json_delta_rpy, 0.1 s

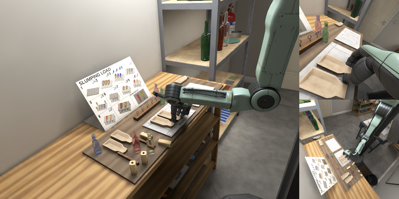R 466 -52 43, 21 -4 -98, -17 -99 0, 29, tips 20 32 149, 30 80 150, 8 80 149, -14 52 67. Base. Camera 80 786 697, 47 -72 -50, -86 -50 -10

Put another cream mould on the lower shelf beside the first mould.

{"arm": {"grip": 0.27, "thumb": {"thumb_x": 0.0, "thumb_y": -1.7, "thumb_z": -0.6}, "index": {"index_x": 0.0, "index_y": 1.2, "index_z": 0.1}}}
